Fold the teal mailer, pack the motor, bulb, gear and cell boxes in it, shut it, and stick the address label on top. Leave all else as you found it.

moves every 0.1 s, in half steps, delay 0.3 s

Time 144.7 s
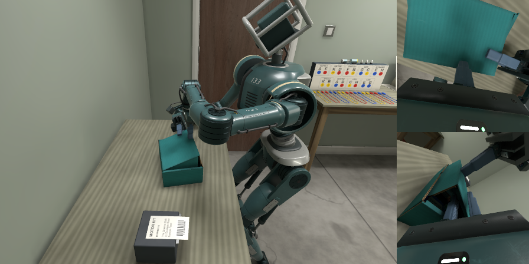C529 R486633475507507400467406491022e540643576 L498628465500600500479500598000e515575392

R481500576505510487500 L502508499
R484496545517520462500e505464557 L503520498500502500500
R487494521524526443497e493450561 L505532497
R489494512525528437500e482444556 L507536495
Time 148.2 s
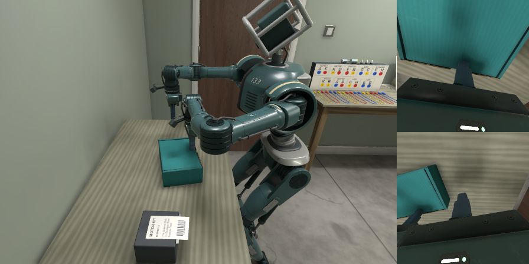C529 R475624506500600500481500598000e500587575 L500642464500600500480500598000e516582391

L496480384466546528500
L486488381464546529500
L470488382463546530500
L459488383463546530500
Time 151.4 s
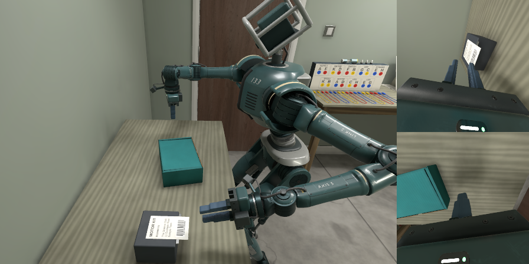C529 R475624506500600500481500598000e500588575 L507628364403526502526597499025e631592374

L455528502
L464510500500500500487
L481498501
L494494499
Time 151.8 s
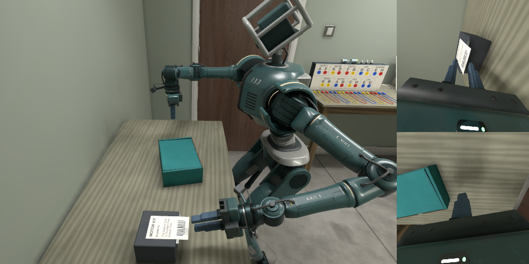C529 R475624506500600500481500598000e500588575 L500639364403526502526597500025e625602372

L500494500
hold
hold
L500500500500500500488
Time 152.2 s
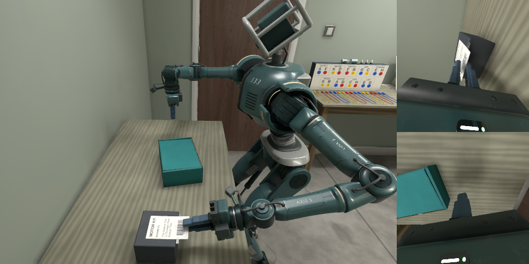C529 R475624506500600500481500598000e500588575 L495640364403526502526597499012e620604369

hold
hold
hold
hold
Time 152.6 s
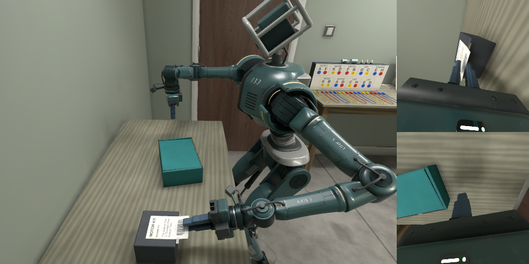C529 R475624506500600500481500598000e500588575 L495639364403526502526597499008e620603369

hold
R501500494 L507492500
R502502489e497488495 L514476500
R503502486e497486495 L518444502500502500500
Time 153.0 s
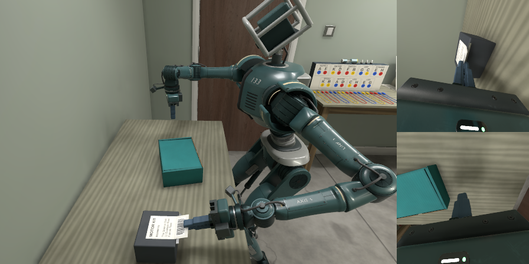C529 R475624506500600500481500598000e500588575 L495639364403526502526597499000e620603369

R503500486e497484495 L511416512500508500500
R503500486 L499424544499524498500
R503502486 L490448574499540498500
R503502486 L487472591499550498500
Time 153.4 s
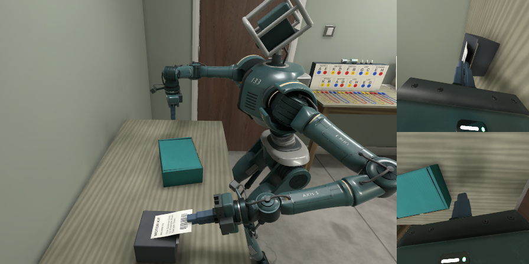C529 R476624504499600500481500598000e500586574 L498631365403526503526597499000e623598369

R503502486 L487486594499552498500
R503500486 L488494593499552498500
R504500485 L487496591499552498500
R503502486 L487496591499552498500
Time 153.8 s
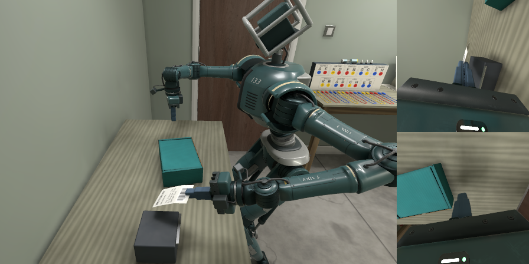C529 R476625501500600500481500598000e499585571 L496622380409527530526596491000e619584364

R503502486 L488498596499552498500
R503502486 L488498600499550498500
R503500486 L488500607499548498500
R503502486 L485500609499544498500
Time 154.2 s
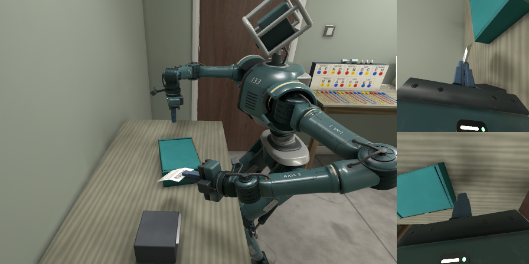C529 R477625498500600500481500598000e498585569 L494621400427529561522596481000e607581359

R504502488 L485502609500540500500
R504502488 L485502609500538500500
R503500486e497500492 L485502609499536498500e391494507
R503500486e497496488 L484502608499536498500
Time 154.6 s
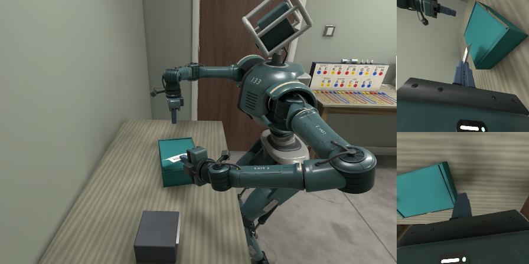C529 R477625496500600500481500598000e497585566 L491621419449530580516595475000e589580355

R503500486 L485500598498534501500
L491502562500520500500
L499500523500506500500
hold
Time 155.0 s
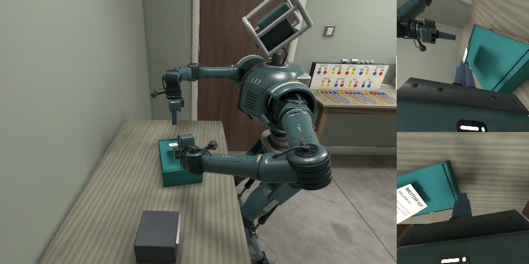C529 R478625493500600500481500598000e497585564 L488621445475531592508595471000e565580356

hold
R500502500
hold
hold
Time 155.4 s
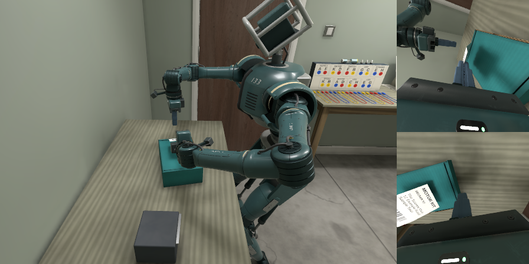C529 R478625492500600500481500598000e496585563 L488621450481531593506595470000e557580358

R500502500
hold
hold
hold
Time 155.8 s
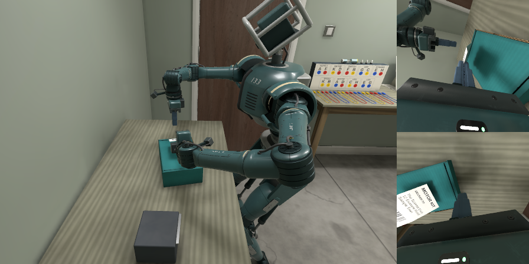C529 R478626492500600500481500598000e496585563 L487621450481531593506595470000e557580358

R506506477 L499516503
R512514453 L499530506
R514518439 L501538504
R513518440 L502538499
R513518440 L503538491
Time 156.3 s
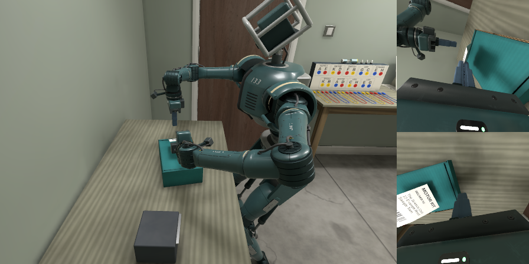C529 R478626490500600500481500598000e496585562 L487622450481531593506595470000e557580358

R514518442 L503536483
R514518442 L501534484
R512520446 L502534489
R508530466 L502522496
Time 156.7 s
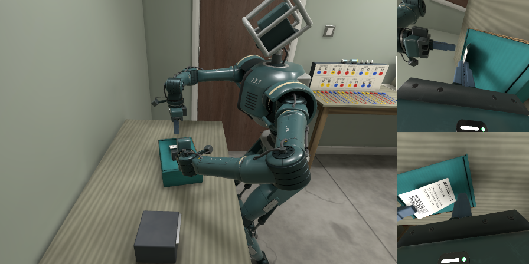C529 R481630478500600500481500598000e495587550 L488630450481531593506595470000e555583359

R504540488 L501508497
R500536500 L500500500
R498524501
R500518500
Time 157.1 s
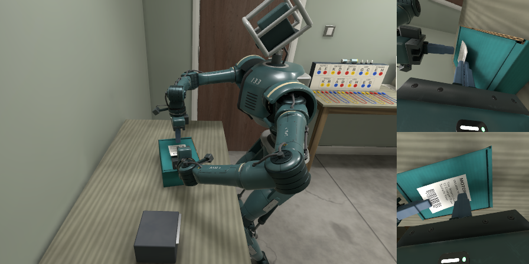C529 R484635467500600500481500598000e495589541 L488637448481530593506595470000e555586359

R500516500
R500512500
hold
hold
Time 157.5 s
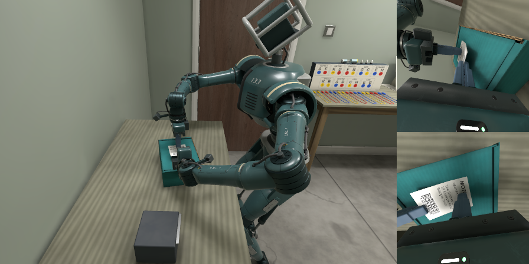C529 R484641467499600500481500598000e496592541 L488637448481531593506595470000e555586359

hold
R500514500 L500498500499500498510
L501496497499500498513
L501494497
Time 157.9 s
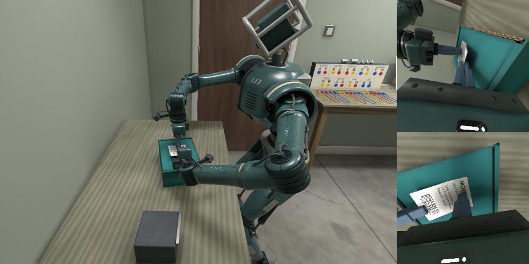C529 R484641467499600500481500598000e496593541 L488636448480531593506595470000e555586359

L502494489502502499504
L507492461
R499512503 L511486432500500500512
R501500504 L515476422
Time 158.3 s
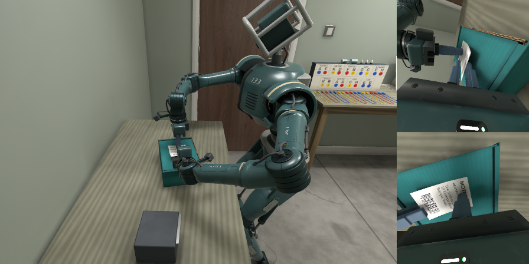C529 R483641467499600500481500598000e496593541 L488636448480531593506595469013e556586359

R501486497e498486494 L515466427500500500520
R508480463e501482463 L513460431
R515486429e507484432 L514454432500500500525
R514506442 L514454432
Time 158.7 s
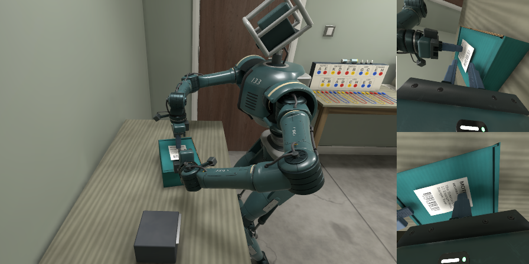C529 R484641467499600500480500598000e496593541 L491633437481531593506595470027e563584357

R504520478 L513456438
R500524500 L507472464
R500518500 L502490489
R500514500 L500500500
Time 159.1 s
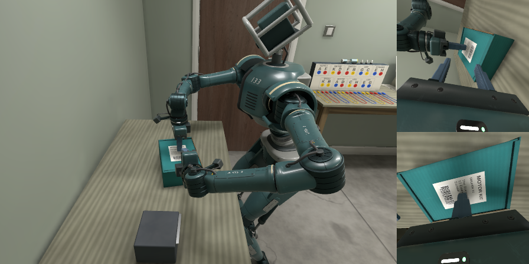C529 R485638458500600500480500598000e497590531 L493625424480531593506595470057e574581355

R500510500
R500498500
R501484494
R507478461
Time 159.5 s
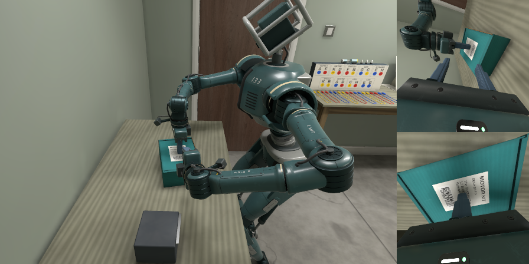C529 R486641457499600500481500598000e497591531 L495620417480531593506595470060e576580355

R516486431
R514508442500498500500
R504522478
R498526501
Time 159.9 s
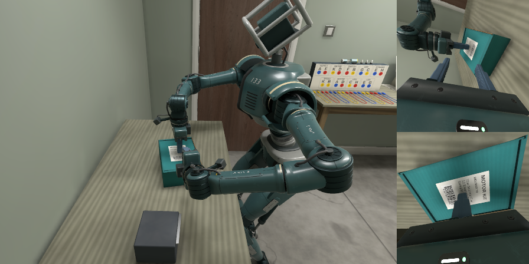C529 R486638454500600500481500598000e497590528 L495620417481531593506595470060e576580355

R501518502
R500514500
R500510500
R500496500 L499502498
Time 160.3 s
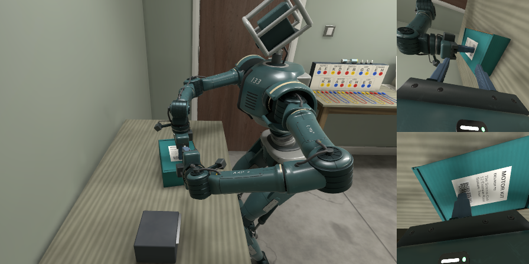C529 R488641447500600500480500598000e500591520 L495620418481531593506595470060e576580355

R499478506501500497510
R495448525499500498506
R489428551500500500516e481460550
R483436575
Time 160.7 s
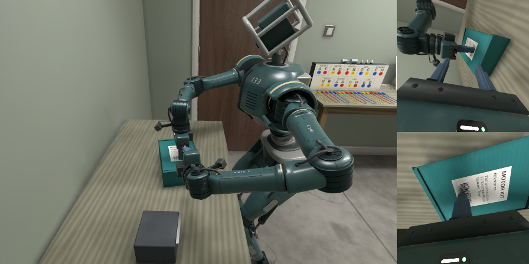C529 R488641447499600500480500598000e500591521 L495620417481531593506595470060e576580355

R481452588500500500535
R479466597
R478470600502500499535e492484595
R481474600e497476592
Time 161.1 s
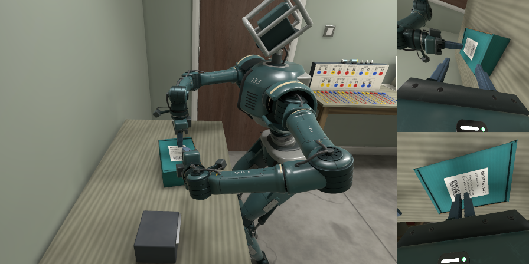C529 R486628456499600500480500598012e496585530 L495620417481531593506595470060e576580355

R480474598502500499536e504472594
R478474600e509478591
R481474593
R489486558
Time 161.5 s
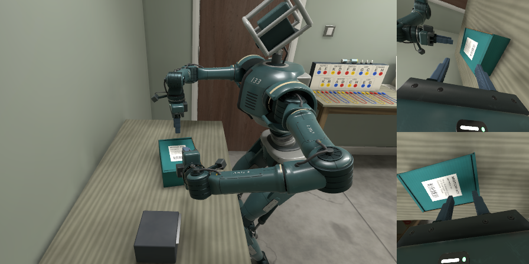C529 R482622476500600500480500598048e494581549 L495620417481531593506595470060e576581355

R495494521
hold
hold
hold
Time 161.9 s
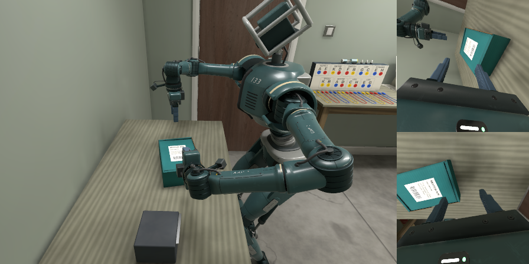C529 R478617494500600500480500598075e497578565 L495620417481531593506595470060e576580355

hold
hold
hold
hold
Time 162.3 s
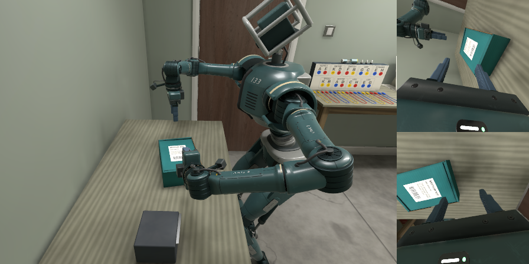C529 R478617494500600500480500598075e497578565 L495620417481531593506595470060e576580355

hold
hold
hold
hold
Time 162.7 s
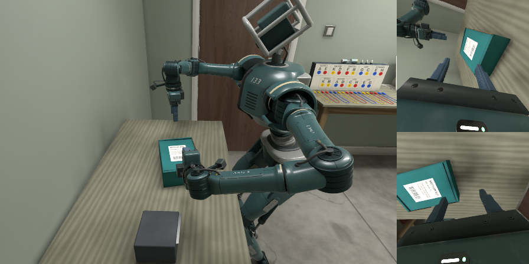C529 R478617494500600500480500598075e497578565 L495620417481531593506595470060e576580355

hold
hold
hold
hold
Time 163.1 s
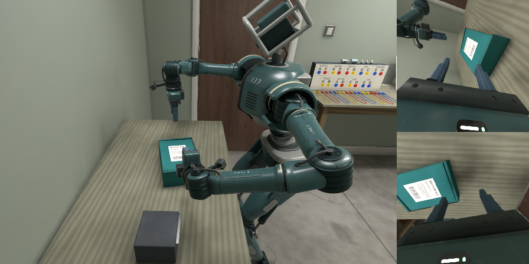C529 R478617494500600500480500598075e497578565 L495620417481531593506595470060e576580355

done
